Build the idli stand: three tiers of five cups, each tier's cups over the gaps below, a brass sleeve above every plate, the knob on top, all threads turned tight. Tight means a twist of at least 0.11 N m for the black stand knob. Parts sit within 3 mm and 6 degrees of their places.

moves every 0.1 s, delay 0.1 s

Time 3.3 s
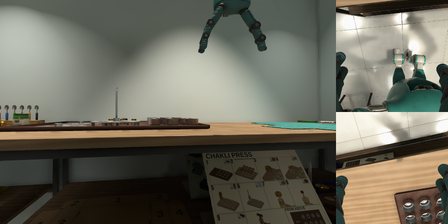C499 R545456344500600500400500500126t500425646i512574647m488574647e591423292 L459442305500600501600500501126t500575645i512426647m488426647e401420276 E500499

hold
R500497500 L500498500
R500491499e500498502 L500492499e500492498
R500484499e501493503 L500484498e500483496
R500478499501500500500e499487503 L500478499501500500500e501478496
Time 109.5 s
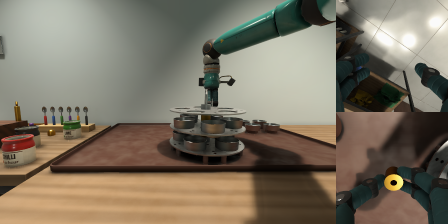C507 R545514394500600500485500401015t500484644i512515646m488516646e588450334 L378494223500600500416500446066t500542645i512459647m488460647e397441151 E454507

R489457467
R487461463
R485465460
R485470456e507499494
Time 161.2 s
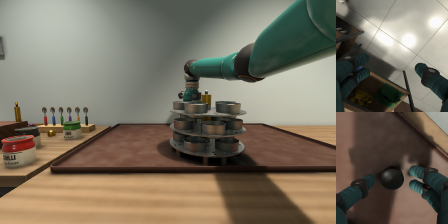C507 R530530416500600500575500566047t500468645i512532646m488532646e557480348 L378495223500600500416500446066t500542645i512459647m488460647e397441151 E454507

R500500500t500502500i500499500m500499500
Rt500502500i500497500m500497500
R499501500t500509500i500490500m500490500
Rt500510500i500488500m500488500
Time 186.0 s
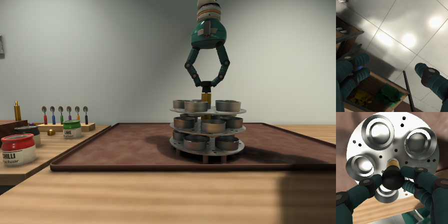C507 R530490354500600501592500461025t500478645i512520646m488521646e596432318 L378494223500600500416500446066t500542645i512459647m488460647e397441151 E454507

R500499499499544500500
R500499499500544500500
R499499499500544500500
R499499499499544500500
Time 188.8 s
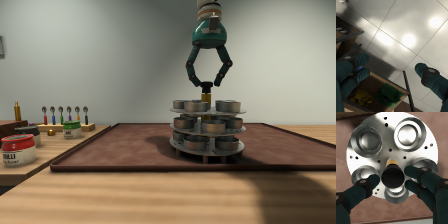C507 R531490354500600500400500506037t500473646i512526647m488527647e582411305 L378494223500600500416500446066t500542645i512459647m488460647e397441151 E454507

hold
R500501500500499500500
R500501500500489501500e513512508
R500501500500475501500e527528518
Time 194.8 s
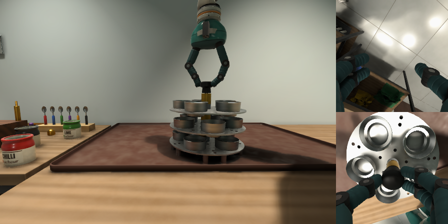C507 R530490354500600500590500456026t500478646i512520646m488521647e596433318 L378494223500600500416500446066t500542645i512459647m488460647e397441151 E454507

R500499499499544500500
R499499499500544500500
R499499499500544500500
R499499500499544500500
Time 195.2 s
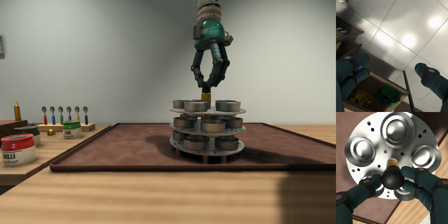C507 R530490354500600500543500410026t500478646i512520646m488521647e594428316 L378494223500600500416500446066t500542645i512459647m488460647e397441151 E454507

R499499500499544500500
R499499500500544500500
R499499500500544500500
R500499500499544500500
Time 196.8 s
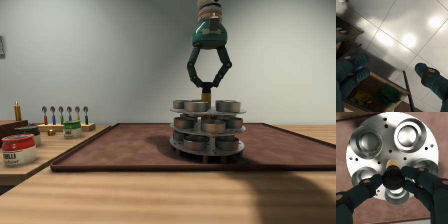C507 R531491353500600499400500507026t500479646i512521646m488522647e581410304 L378494223500600500416500446066t500542645i512459647m488460647e397441151 E454507

Rt500505498i500497499m500495498
Rt500499500i500501500m500501500
Rt500498500i500502500m500502500
R500499501t500497500i500503500m500503500
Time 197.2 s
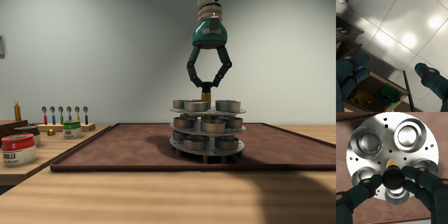C507 R531490353500600499400500507027t500478646i512522646m488523647e582411304 L378494223500600500416500446066t500542645i512459647m488460647e397441151 E454507

Rt500496500i500504500m500504500
Rt500494500i500505500m500504500
Rt500496500i500503500
Ri500502500
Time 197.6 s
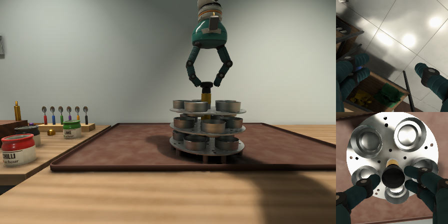C507 R531490354500600500400500506036t500473646i512526647m488527647e582411305 L378494223500600500416500446066t500542645i512459647m488460647e397441151 E454507

hold
R500500500500499500500
R500501500501489500500e513512508
R499501500501475501500e526528519
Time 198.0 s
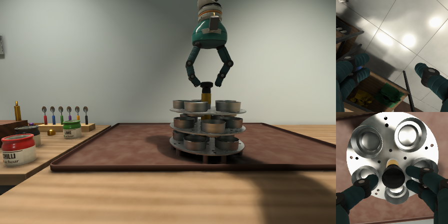C507 R531490354500600500400500504040t500471646i512528647m488528647e583411305 L378494223500600500416500446066t500542645i512459647m488460647e397441151 E454507

R499501500501460501500e530539525
R500501501501449500500
R499500500501444499500
R499500499501443499500e507518511
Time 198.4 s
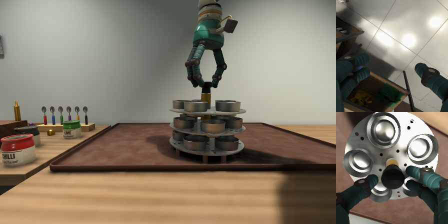C507 R531491354499600501418500443040t500471646i512528647m488528647e593424313 L378494223500600500416500446066t500542645i512459647m488460647e397441151 E454507

R500500500501443500500
R500500501501443500500
R500500500501443500500
R500500499501443500500
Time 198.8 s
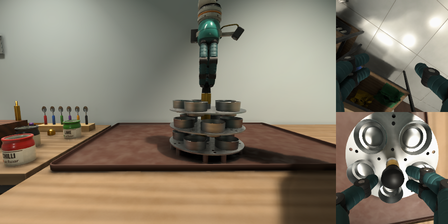C507 R530490354500600501491501400040t500471646i512528647m488528647e596431317 L378494223500600500416500446066t500542645i512459647m488460647e397441151 E454507

R499500499501443500500
R500500500501442499500
R500500500501442500500
R500500500500443500500
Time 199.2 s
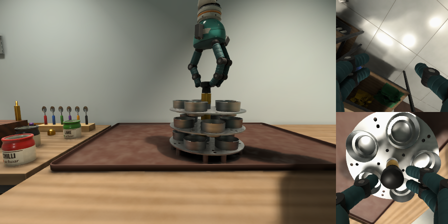C507 R530490354500600501571501429040t500471646i512528647m488528647e596434319 L378494223500600500416500446066t500542645i512459647m488460647e397441151 E454507

R500500500501443500500
R499500500501443500500
R499500500501443500500
R500500500501443500500
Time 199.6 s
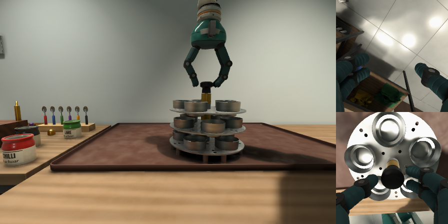C507 R530490354500600501600500508040t500471646i512528647m488528647e597436320 L378494223500600500416500446066t500542645i512459647m488460647e397441151 E454507

R500500499500451500500
R500500499500462500500
R500500500500477500500
hold
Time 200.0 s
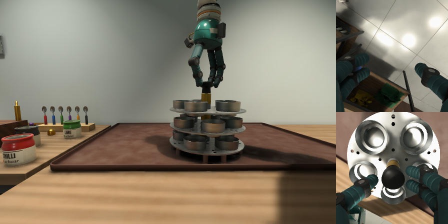C507 R530490354500600500573500568040t500471646i512528647m488528647e597438321 L378494223500600500416500446066t500542645i512459647m488460647e397441151 E454507

hold
R500500500500500500500t500503500i500497500m500496500
Rt500506500i500495500m500494500
Ri500495500
Rt500506500i500495500m500494500
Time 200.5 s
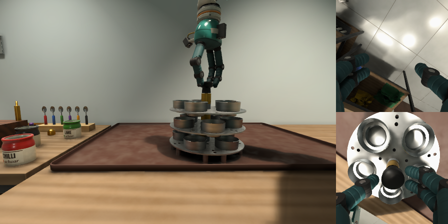C507 R530490354500600500571500571035t500474646i512526647m488526647e597438321 L378494223500600500416500446066t500542645i512459647m488460647e397441151 E454507

Rt500505500i500495500m500494500
Rt500501500i500495500m500498500
Rt500505498i500497499m500496498
Rt500511496i500494498m500492497
Rt500516494i500490496m500488496
R500500500500506500500
R500500500500514500500i500490496m500488496
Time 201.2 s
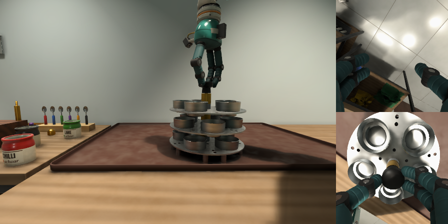C507 R530490354500600500571500570026t500478646i512521647m488521647e597438321 L378494223500600500416500446066t500542645i512459647m488460647e397441151 E454507

R500499500500525500500i500490497
R500499500500537500500
R500500500500543500500
R501499500500544500500
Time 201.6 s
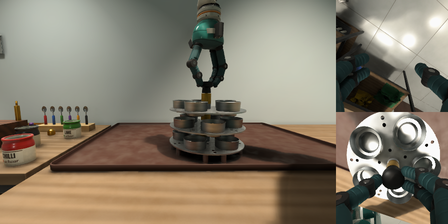C507 R530490354500600500592500540025t500478645i512521646m488521647e597437321 L378494223500600500416500446066t500542645i512459647m488460647e397441151 E454507

R501499500499544500500
R500500500499544500500
R501499499500544500500
R501499499500544500500
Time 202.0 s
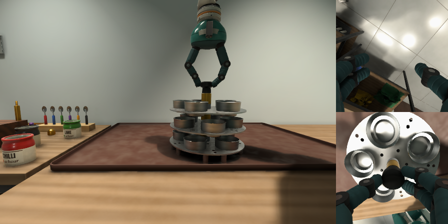C507 R530491354500600500597500474025t500478645i512521646m488521647e596434319 L378494223500600500416500446066t500542645i512459647m488460647e397441151 E454507

R500500499499544500500
R500500500499544500500
R500499499499544500500
R500499499499544500500
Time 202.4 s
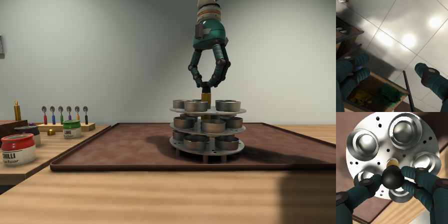C507 R530491354500600501560501420025t500478645i512521646m488521647e595431317 L378494223500600500416500446066t500542645i512459647m488460647e397441151 E454507

R500500500499544500500
R500499500499544500500
R500499500500544500500
R500499500500544500500
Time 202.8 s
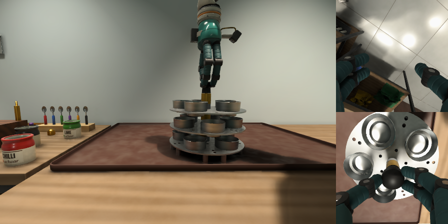C507 R530491354500600500497500400025t500478645i512521646m488521647e593426315 L378494223500600500416500446066t500542645i512459647m488460647e397441151 E454507

R500499500499544500500
R499499500499540500500
R499499500500529500500
R499499500500517501500
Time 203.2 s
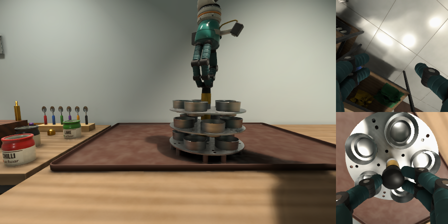C507 R530491354501600500437501422025t500478645i512521646m488521647e589419311 L378494223500600500416500446066t500542645i512459647m488460647e397441151 E454507

R499499500500508501500
R499499500500502500500
hold
hold
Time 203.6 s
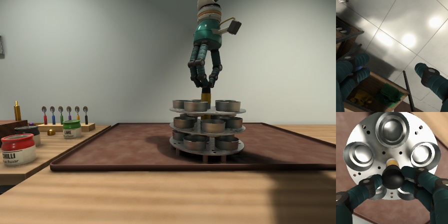C507 R530491354500600501425501434025t500478645i512521646m488521647e588417309 L378494223500600500416500446066t500542645i512459647m488460647e397441151 E454507

Rt500509497i500494498m500493498
Rt500502500i500499500m500499500
Rt500499500i500501500m500501500
Rt500498500i500503500m500503500
Rt500497500i500504500m500504500
Rt500495500i500506500m500506500
Rt500495500i500504500
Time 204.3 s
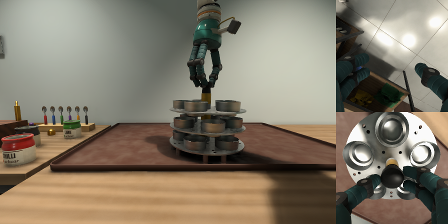C507 R530490354500600501425501433033t500475646i512524647m488524647e588417309 L378494223500600500416500446066t500542645i512459647m488460647e397441151 E454507

Ri500503500
Rt500499500
hold
R500500500500498500500
R500501500500492501500e509511507
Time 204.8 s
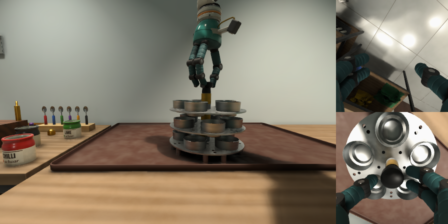C507 R530490354500600501426501433040t500471646i512528647m488528647e588418309 L378494223500600500416500446066t500542645i512459647m488460647e397441151 E454507

R500501499499480501500e514519512
R501501500500462500500
R500501500501449500500
R499500500501444500500
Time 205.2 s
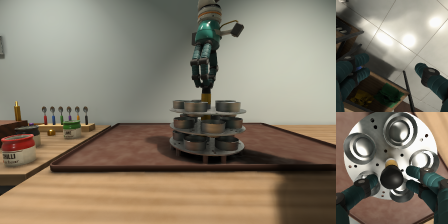C507 R530491354499600500451500413040t500471646i512528647m488528647e592424313 L378494223500600500416500446066t500542645i512459647m488460647e397441151 E454507

R500500500501442500500
R500500500501442501500
R500500500501443501500
R500500500501443500500
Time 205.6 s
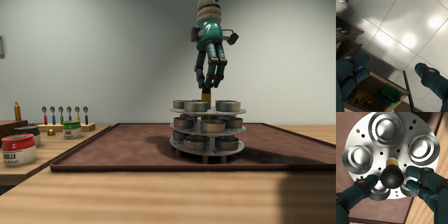C507 R530491354499600500535500406040t500471646i512528647m488528647e595430317 L378494223500600500416500446066t500542645i512459647m488460647e397441151 E454507

R499500500501443500500
R499500499501443500500
R500500499501442501500
R500500500501442501500
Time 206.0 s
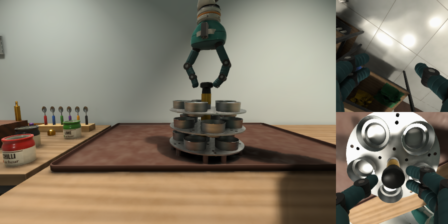C507 R530491354500600500594500466040t500471646i512528647m488528647e596434319 L378494223500600500416500446066t500542645i512459647m488460647e397441151 E454507

R500500500501443500500
R500500500501443500500
R500500500501449501500
R500500500501466500500
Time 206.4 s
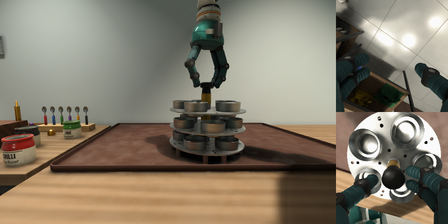C507 R530491354500600500586500550040t500471646i512528647m488528647e597436321 L378494223500600500416500446066t500542645i512459647m488460647e397441151 E454507

R500500500501482500500
R500500499500493500500
hold
R500500500
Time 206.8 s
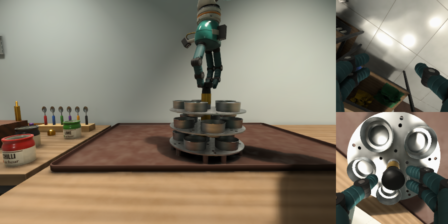C507 R530491354500600500564500576040t500471646i512528647m488528647e597437321 L378494223500600500416500446066t500542645i512459647m488460647e397441151 E454507

hold
Rt500506500i500493500m500494500
Ri500490500
Rt500506500i500495500m500494500
Rt500506500i500495500m500494500
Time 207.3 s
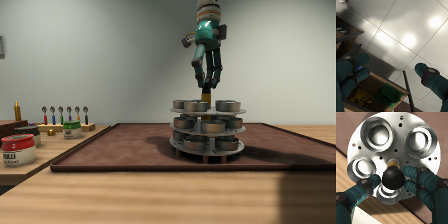C507 R530491354500600500565500576030t500476646i512522647m488524647e597437321 L378494223500600500416500446066t500542645i512459647m488460647e397441151 E454507

Rt500502499i500498499m500498499
Rt500506498i500494498m500495498
Rt500509496i500492497m500493497
Rt500511496i500491497m500491497
R500499500500503500500
R500499500500510500500i500491498
R500499500500520500500t500511497
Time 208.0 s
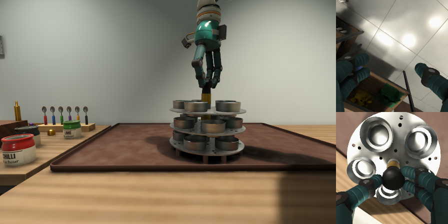C507 R530491354500600500566500575026t500478645i512521646m488522646e597437321 L378494223500600500416500446066t500542645i512459647m488460647e397441151 E454507

R500499500499532500500t500511496m500491497
R500499500499540500500i500490497
R500500499500535500500t500512496
R500499499500526500500
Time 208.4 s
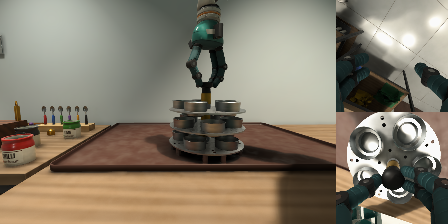C507 R530491354500600500592500539026t500478645i512520647m488522646e597435320 L378494223500600500416500446066t500542645i512459647m488460647e397441151 E454507

R500499499499521500500t500513495m500490497
R500499499499520500500t500514495i500489496m500489497
R500499499499520500500
R500499499500520500500
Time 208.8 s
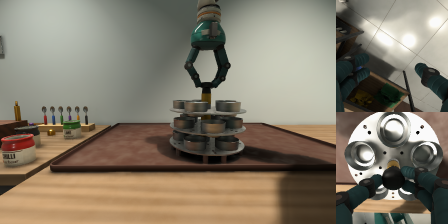C507 R530491354500600500600500501025t500479645i512520646m488521646e596434319 L378494223500600500416500446066t500542645i512459647m488460647e397441151 E454507

R500499499500520500500
R500499499499520500500
R500499500499519500500
R500499499500519500500
